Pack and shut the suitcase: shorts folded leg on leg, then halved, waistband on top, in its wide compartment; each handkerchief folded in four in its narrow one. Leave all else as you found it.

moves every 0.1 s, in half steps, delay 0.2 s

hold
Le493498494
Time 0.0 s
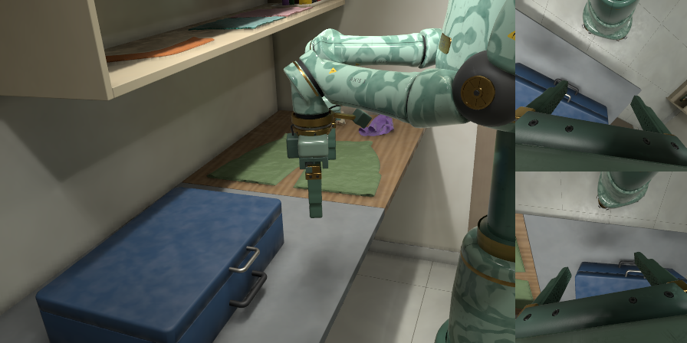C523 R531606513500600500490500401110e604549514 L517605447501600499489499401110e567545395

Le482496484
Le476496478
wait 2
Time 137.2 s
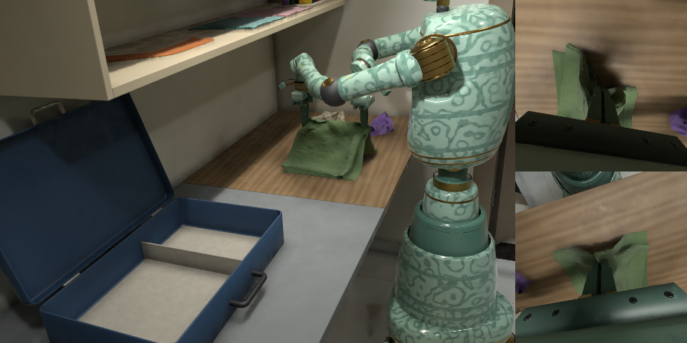C523 R582647678499600500456500410003e599593749 L531647705500600501554499584002e550603636

R499410503e494424501 L495408498500494500500
R501410502e498424501 L496406497500492500500
R501416502e502430499 L496412497500492500500
R501446502e503458501 L497442499
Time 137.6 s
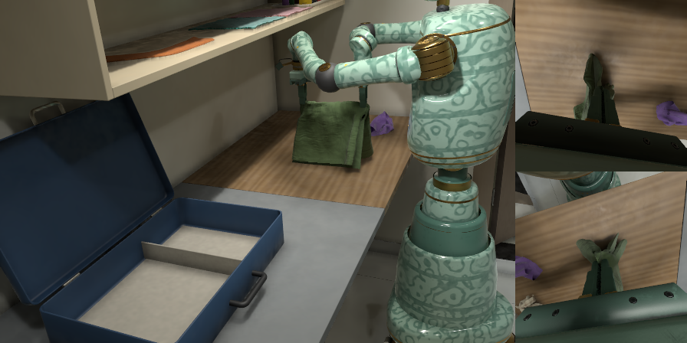C523 R582628679499600500456500410003e598577750 L530628705500600500549500587002e547591636

R500500500500500500500 L500500500500500500500
R500518500 L500498500
hold
hold
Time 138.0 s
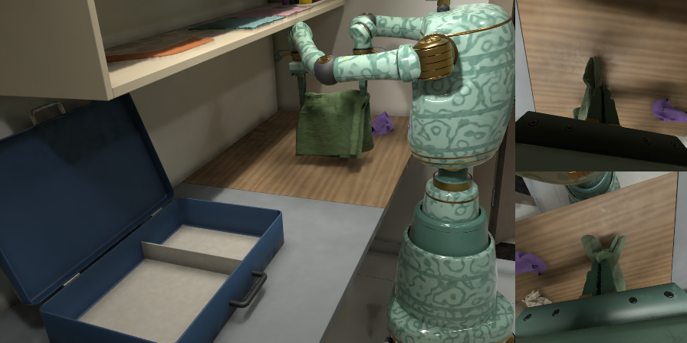C523 R582623679499600500456500410003e598573750 L530625704500600500548500588002e547588637

hold
hold
hold
hold
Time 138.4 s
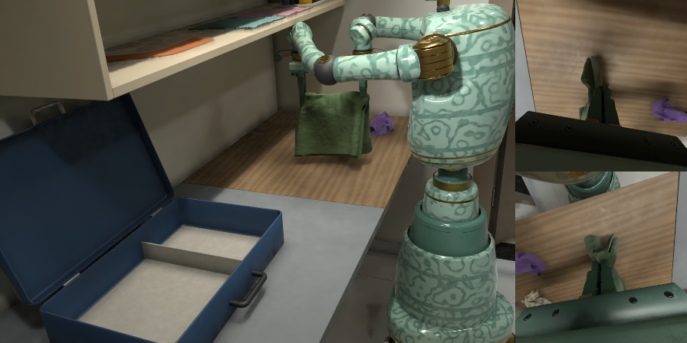C523 R582623679499600500456500410003e598573750 L530625704501600500548500588002e547588637

hold
hold
hold
hold
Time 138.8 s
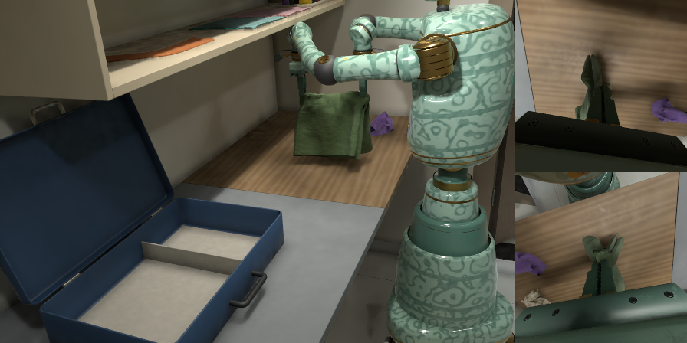C523 R582623679499600500455500410003e598573750 L530625704500600500548500588002e547588637

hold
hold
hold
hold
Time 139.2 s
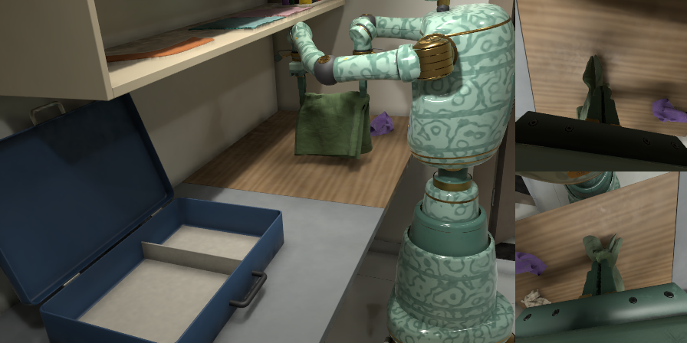C523 R582623679499600500455500410003e598573750 L530625704500600500548500588002e547588637

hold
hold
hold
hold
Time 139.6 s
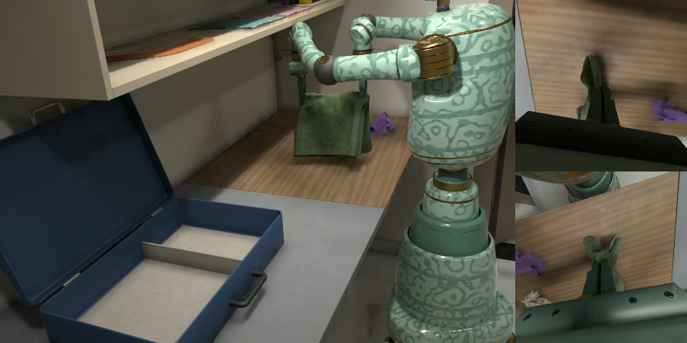C523 R582623679499600500455500410003e598573750 L530625704500600500548500588002e547588637

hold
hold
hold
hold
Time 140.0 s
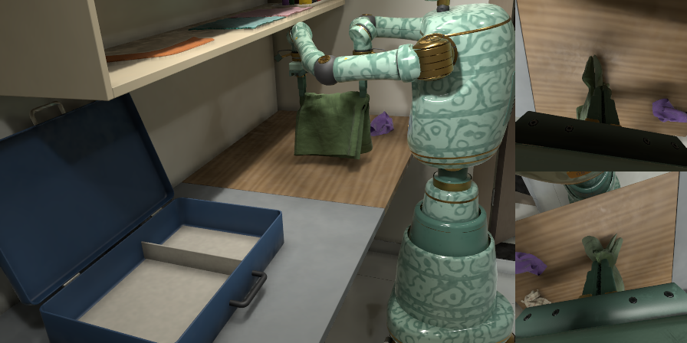C523 R582623679499600500455500410003e598573750 L530625704500600500548500588002e547588637

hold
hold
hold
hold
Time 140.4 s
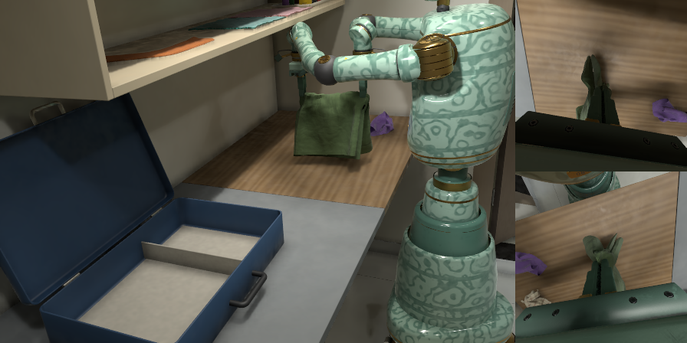C523 R582623679499600500455500410003e598573750 L530625704500600500548500588002e547588637

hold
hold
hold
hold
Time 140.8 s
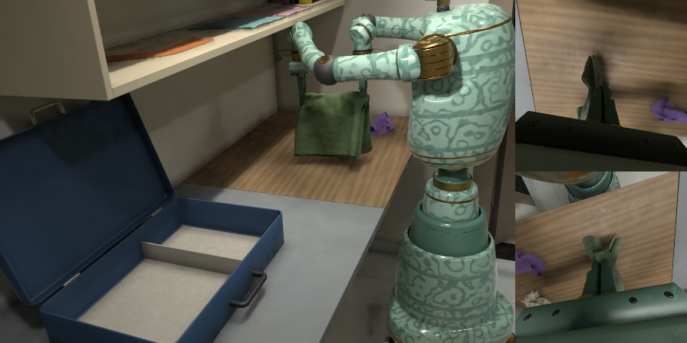C523 R582623679499600500455500410003e598573750 L530625704500600500548500588002e547588637

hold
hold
R517502512499486498500 L500500482501484502500
R529504524499472498500 L501500464501470502500
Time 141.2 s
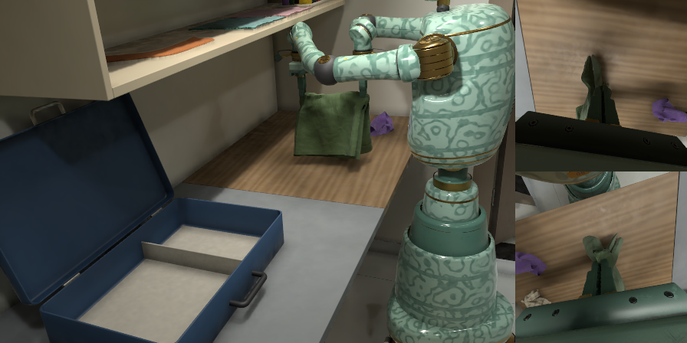C523 R582623679499600500457500410003e598573750 L530625704500600500547500588002e547588637

R531504527499466498500 L503502454500464500500
R528500527500464500500 L507498455500464500500
R525500526500464500500e518520525 L509498454500464500500
R521500525502466499500e517520523 L512498455499466498500
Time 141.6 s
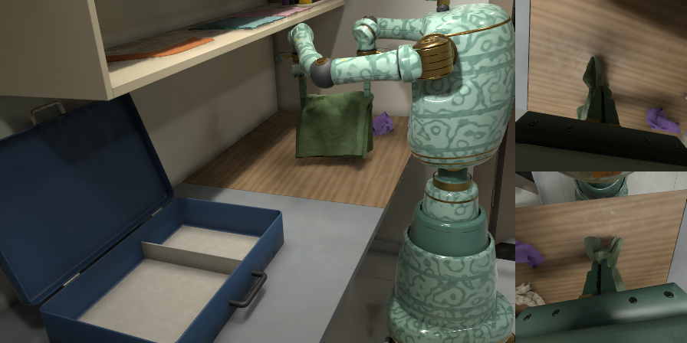C523 R587624685499600500478500403003e602576756 L530625696499600501526500597002e542588627

R518496525501466497500 L513494454499464498500
R515490526499464498500 L515490453500464500500
R507488530500466500500 L513488456500464500500
R500490533500466500500 L510488460497464499500
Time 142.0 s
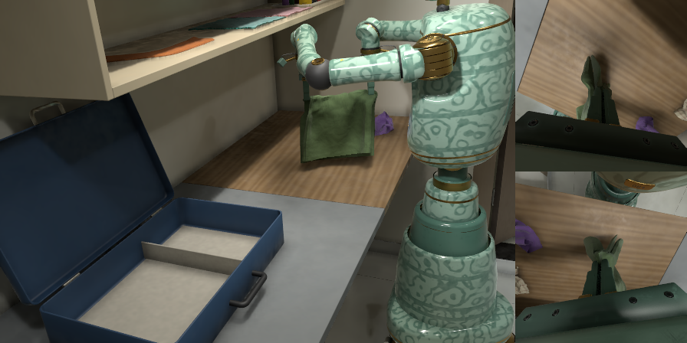C523 R591624690500600500504500400003e607580761 L533624686499600501500499600002e538586616

R494490534502464499500 L509488463497464499500
R491490533502464499500e517514516 L510488464499464498500
R490488529500466500500 L511488464500464500500
R487490528500466500500 L513488463500464500500
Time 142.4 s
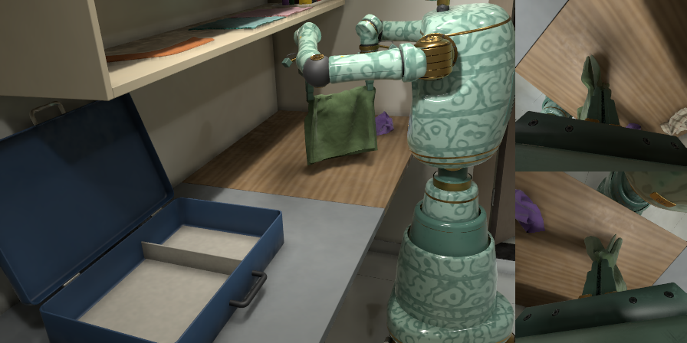C523 R590622697500600500530500404003e611582765 L535622679500600500474500597002e536581608

R483488530500466500500 L516488464499464498500
R482490528500466500500 L519488466499464498500
R480490527500466500500 L520488468498464501500
R480488527500464500500e511494508 L521488470498464501500
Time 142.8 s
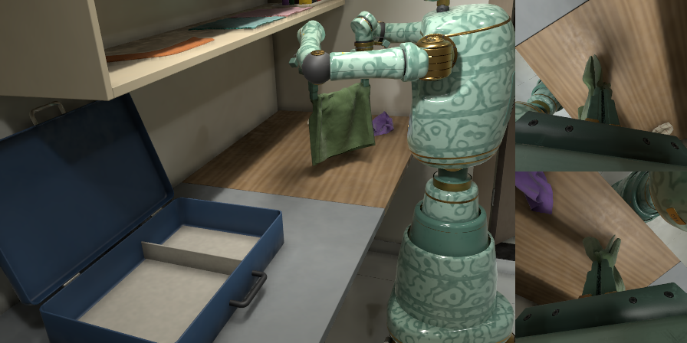C523 R586620704500600499553499415003e615584768 L538620671500600500450500587002e535576600

R476488525501464502500e508486507 L524488471499466498500
R475490523501466502500e504486503 L527488472499466498500
R475490521501466502500e504494503 L527488474500464500500
R472488520500464500500e500494500 L528488476500464500500
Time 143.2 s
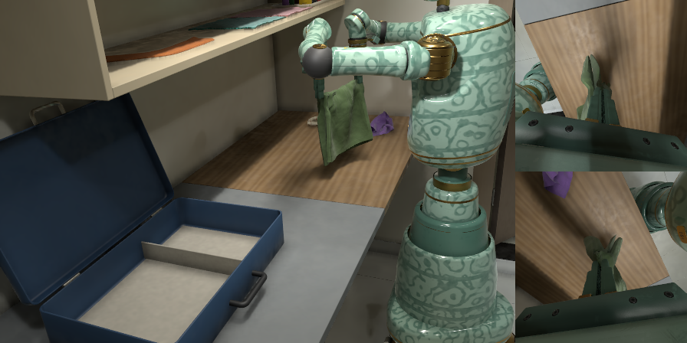C523 R581618709500600499573500432003e617583769 L543618666500600500430500571002e536571594

R471488518500464500500e496492497 L532488478499464498500
R473490513501468502500e494490496 L531490481497466499500
R484494508501480502500e496492497 L518492487498480501500
L506496495500494500500
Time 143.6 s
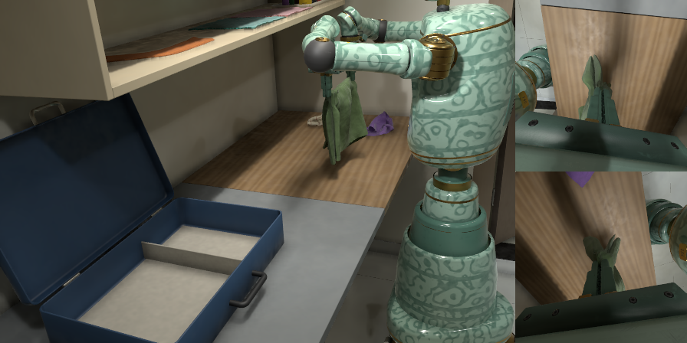C523 R575615713500600499588499452003e616582769 L549616661500600500414500550002e537566590

R501498502
hold
hold
hold
